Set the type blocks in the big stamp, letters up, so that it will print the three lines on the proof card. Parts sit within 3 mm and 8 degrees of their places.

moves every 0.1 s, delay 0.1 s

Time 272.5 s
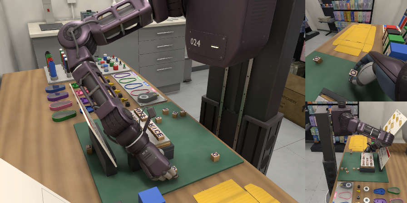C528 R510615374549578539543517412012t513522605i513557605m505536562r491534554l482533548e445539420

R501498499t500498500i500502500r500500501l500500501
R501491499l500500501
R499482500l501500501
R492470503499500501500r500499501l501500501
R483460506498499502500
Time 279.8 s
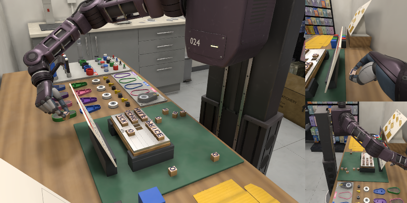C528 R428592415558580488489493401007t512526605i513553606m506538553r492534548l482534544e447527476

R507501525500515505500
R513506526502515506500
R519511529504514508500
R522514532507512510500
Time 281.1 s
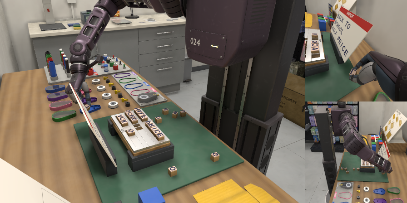C528 R438599438532594486459500409007t512526605i513553606m506538553r492534548l482534544e465513501

hold
R500500498
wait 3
B499500500
B494502500
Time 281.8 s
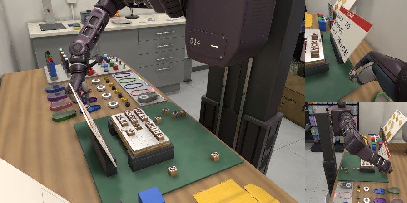C528 R438599437532594485459500409007t512526605i513553606m506537553r492534548l482534544e465514501

R501499499 B483506500
B471510499
B460514499
B452517499
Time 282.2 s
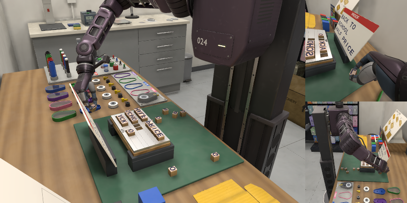C528 R449599441532594486459500409007t512526605i513553606m506538553r492534548l482534544e476513505

B445519499
B441520498
B440520498
B441520498
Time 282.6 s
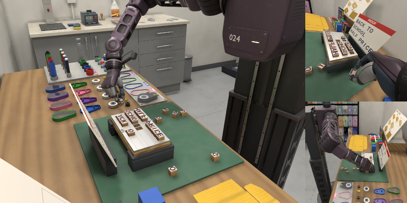C528 R474599451532594485458500409007t512526605i513553606m506538553r492534548l482534544e501514514

B444519499
B450518499
B458515499
B468511499
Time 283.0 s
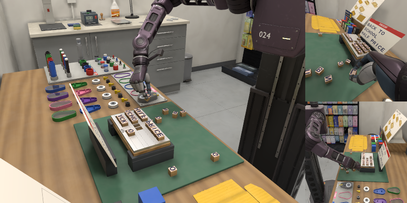C528 R495599459532594485458500409007t512526605i513553606m506538553r492534548l482534544e519514521

B479507499
B491503500
hold
hold
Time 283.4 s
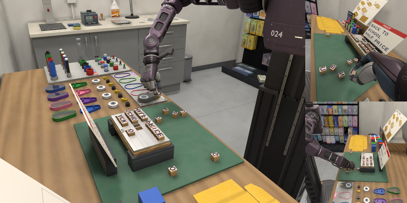C528 R502599462532594485458500409007t512526605i513553606m506538553r492534548l482534544e529514524

hold
hold
hold
hold
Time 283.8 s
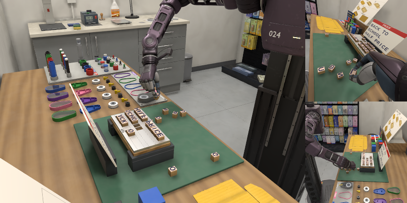C528 R502599462532594485458500409007t512526605i513553606m506538553r492534548l482534544e529514525

hold
hold
R502496494501504499500
R504493489501509497500
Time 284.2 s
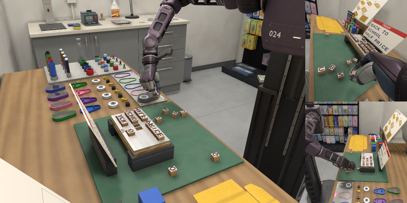C528 R502599461532594485456500410007t512526605i513553606m506537553r492534548l482534544e529513525

R506491483502515494500
R507490478502519492500
R507490475502521492500
R507490476501521492500
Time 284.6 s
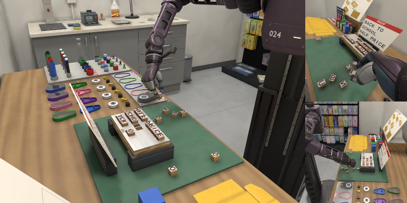C528 R504595453536591479437508423007t512526605i513553606m506537553r492534548l482534544e529512525

R507490477500520492500t500513496i502485495r500501499l500501499
R507491477499521493500
R508493477498522493500
R507496478497522494500
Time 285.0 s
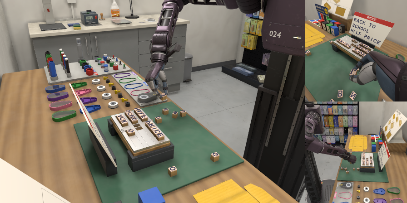C528 R507592444538587468419514443007t512526605i513553606m506538553r492535547l482535543e528513524

R507501480496522497500i503485495r499501500
R507506483495523499500
R507512484493523503500
R506518485491523506500
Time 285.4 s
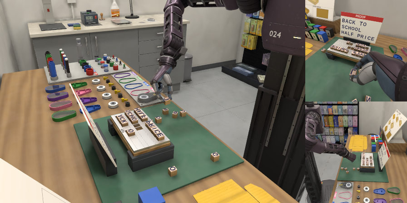C528 R509594437528583452406513469007t511526605i514553606m506538553r491536547l482535543e525518521

R507524484490525510500t503513496
R508528483490527512500
R508530484491526513500
R507529486493522512500
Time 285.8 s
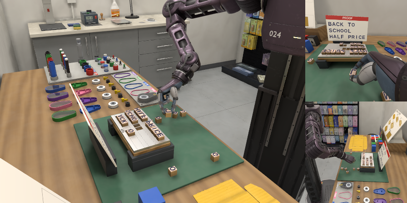C528 R511604430496578437400497502007t512526605i514553606m506538553r491536547l482535543e522536512

R505526491496515509500
R504521495498508505500e510530489
R502515499500504502500e510517498
R501509500e507509501
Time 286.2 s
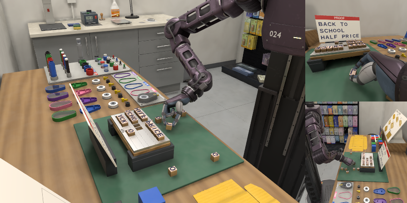C528 R512613428481574436402489517007t512526605i514553606m506538553r491536547l482535543e525550506

R500504499e503503501
hold
hold
Rt503514496i501486495
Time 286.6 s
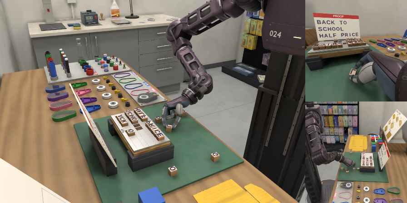C528 R512614428480574436402489517007t512526605i514553606m506538553r491536547l482535543e526551506

hold
Rt501507498i500493498
Rt499500500i501500500
Rt499498500i501502500
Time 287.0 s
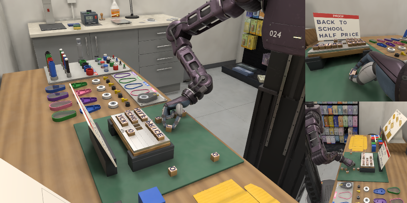C528 R512614428480575436402489517008t513525605i513553606m506537553r491536547l482535543e526551506

Rt499496500i501504500
Rt500494500i500505500m500499502r500500501l500500501
Rm500500505r500499504l501498503
Rt500498500i499502500m500500505r500499503l500499503
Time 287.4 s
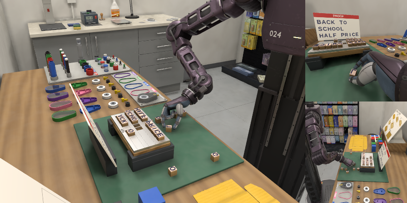C528 R512614428480575436402489517016t512520605i514559606m506537554r491535548l482535544e526551506

Rm499500505r500499505l501498505
Rm499500505r500499504
Ri500499500r500499504l501499503
Rm500500502r500500502
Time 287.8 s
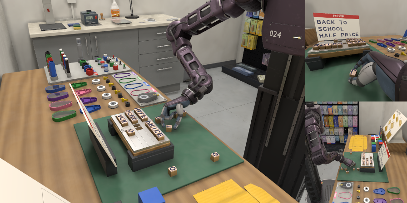C528 R512614428480575436402489517016t512520605i513559606m505537560r491534553l482533548e526551506

Rm500500502r500500502l500500501
Rl500500501
R501498500
R501492500
R500485499501498500500e502494509
R499483499502494500500e503489513
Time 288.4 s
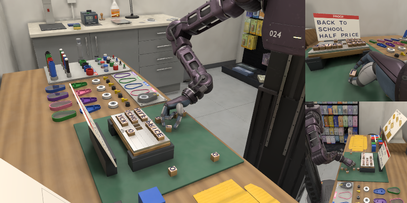C528 R512612428480575436402489517016t512520605i513559606m505537562r491534556l482533550e526550507

R500485499504489499500e501484514
R499487499507483499500
R498489498510477499500
R497490498512473501500
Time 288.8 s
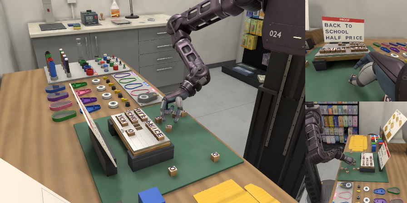C528 R512607428492579440401489499016t512520605i513559606m505537562r491534556l482533550e525541512

R498491497512471501500
R499491497512471502500
R499491497512471504500
R500491497511470505500
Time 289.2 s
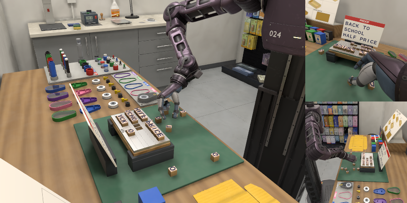C528 R511604428512588455409491459015t512520605i513559606m505537562r491534556l482533550e522532514

R500492498510470506500
R500492498510470507500
R500492497509470509500
R500492497508470510500
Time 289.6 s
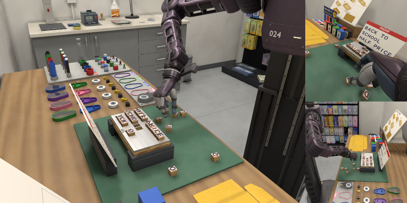C528 R511600428518595474434492425015t512520605i513559606m505537562r491534556l482533550e520526514

R501492497508471510500
R502492498507470511500
R502493498505470511500
R502495498503469510500
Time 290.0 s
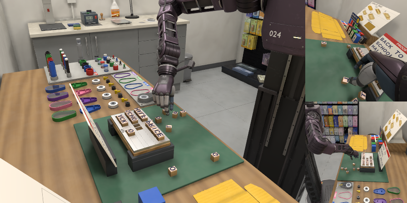C528 R511597427511599490470494405015t512520605i513559606m505537562r491534556l482533550e517522511

R502497499502468509500e491490489
R501501499502467507500
R501503499501467505500
R502505498501467502500
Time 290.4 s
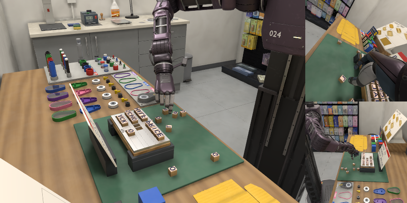C528 R511597427503600496514496401015t512520605i513559606m505537562r491534556l482533550e513519506

R502506498500466501500
R502507498500466501500
R501507499501467501500
R501507499501467501500
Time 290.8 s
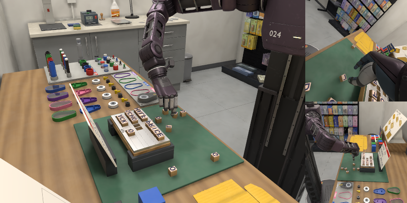C528 R511600427502600498556497417015t512520605i513559606m505537562r491534556l482533550e510523499

R501508499501467501500
R501508499500467501500e490505472
R501507499500467501500
R500507499501470502500
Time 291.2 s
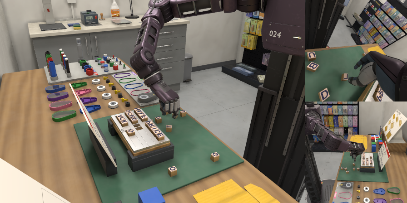C528 R511603427502600499587498451015t512520605i513559606m505537562r491534556l482533550e506526488

R501507500501473502500
R501507500500480501500e496502481
R501507500500486500500
R501506500
